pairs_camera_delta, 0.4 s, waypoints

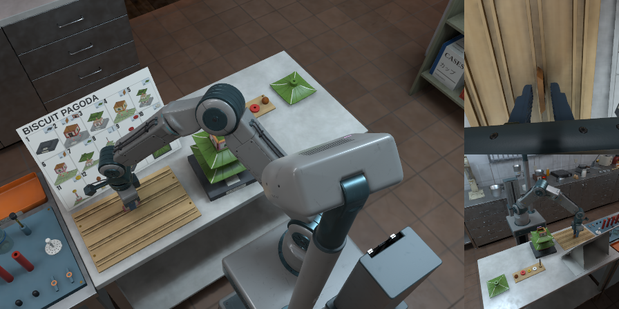R -311 146 1320, 1 57 82, -54 -69 48, 24. Base. Camera 1195, -1 -58 -82

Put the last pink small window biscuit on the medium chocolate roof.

position x=+0 y=-1 z=+0 rotation rx=-0.2 ry=-0.1 rz=+0.0 grip=-16 | base forward=+0 left=+0 turn_left=+0.0
